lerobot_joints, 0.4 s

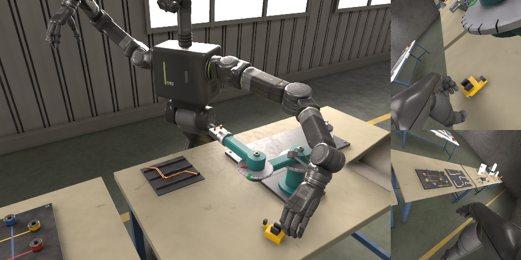R joints 23 117 22 106 116 -87 24, 310 -387 467, 0 0 -100, 100 0 0, 96, tips 15 -12 123, 21 106 124, 4 106 125, -13 107 122, -28 104 102. L joints 71 74 -79 49 123 -56 -62, 473 633 59, 2 4 -100, -92 39 0, 48, tips 15 -16 125, 21 -78 125, 4 -79 125, -12 -79 122, -28 -81 109. Torso joints 316. Base. Camera 1171 682 731, -77 -42 -48, -47 88 -1
{"right_j1.pos": 23.0, "right_j2.pos": 116.9, "right_j3.pos": 22.1, "right_j4.pos": 106.3, "right_j5.pos": 116.3, "right_j6.pos": -87.3, "right_j7.pos": 24.5, "right_grip.pos": 100, "right_thumb_x.pos": 14.9, "right_thumb_y.pos": -12.0, "right_thumb_z.pos": 123.1, "right_index_x.pos": 21.1, "right_index_y.pos": 105.6, "right_index_z.pos": 124.2, "right_middle_x.pos": 3.9, "right_middle_y.pos": 106.3, "right_middle_z.pos": 125.3, "right_ring_x.pos": -12.6, "right_ring_y.pos": 106.7, "right_ring_z.pos": 121.6, "right_little_x.pos": -28.2, "right_little_y.pos": 104.3, "right_little_z.pos": 102.2, "left_j1.pos": 70.7, "left_j2.pos": 74.0, "left_j3.pos": -79.3, "left_j4.pos": 49.1, "left_j5.pos": 122.9, "left_j6.pos": -55.6, "left_j7.pos": -62.1, "left_grip.pos": 50, "left_thumb_x.pos": 15.2, "left_thumb_y.pos": -15.5, "left_thumb_z.pos": 124.5, "left_index_x.pos": 21.0, "left_index_y.pos": -78.1, "left_index_z.pos": 125.3, "left_middle_x.pos": 4.1, "left_middle_y.pos": -78.7, "left_middle_z.pos": 125.1, "left_ring_x.pos": -12.4, "left_ring_y.pos": -79.2, "left_ring_z.pos": 121.6, "left_little_x.pos": -27.6, "left_little_y.pos": -80.9, "left_little_z.pos": 109.0, "t1.pos": 315.7, "forward.pos": 0.0, "left.pos": 0.0, "turn_left.pos": 0.0}

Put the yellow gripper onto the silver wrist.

{"right_j1.pos": 23.0, "right_j2.pos": 116.9, "right_j3.pos": 22.1, "right_j4.pos": 106.3, "right_j5.pos": 116.3, "right_j6.pos": -87.3, "right_j7.pos": 24.5, "right_grip.pos": 100, "right_thumb_x.pos": 14.9, "right_thumb_y.pos": -12.0, "right_thumb_z.pos": 123.1, "right_index_x.pos": 21.1, "right_index_y.pos": 105.6, "right_index_z.pos": 124.3, "right_middle_x.pos": 3.9, "right_middle_y.pos": 106.3, "right_middle_z.pos": 125.3, "right_ring_x.pos": -12.6, "right_ring_y.pos": 106.7, "right_ring_z.pos": 121.6, "right_little_x.pos": -28.2, "right_little_y.pos": 104.3, "right_little_z.pos": 102.2, "left_j1.pos": 71.8, "left_j2.pos": 69.9, "left_j3.pos": -78.0, "left_j4.pos": 44.5, "left_j5.pos": 125.9, "left_j6.pos": -62.1, "left_j7.pos": -50.8, "left_grip.pos": 50, "left_thumb_x.pos": 15.3, "left_thumb_y.pos": -15.2, "left_thumb_z.pos": 124.6, "left_index_x.pos": 20.9, "left_index_y.pos": -77.9, "left_index_z.pos": 125.3, "left_middle_x.pos": 4.1, "left_middle_y.pos": -78.5, "left_middle_z.pos": 124.9, "left_ring_x.pos": -12.4, "left_ring_y.pos": -79.0, "left_ring_z.pos": 121.6, "left_little_x.pos": -27.6, "left_little_y.pos": -80.9, "left_little_z.pos": 109.0, "t1.pos": 315.6, "forward.pos": 0.0, "left.pos": 0.0, "turn_left.pos": 0.0}
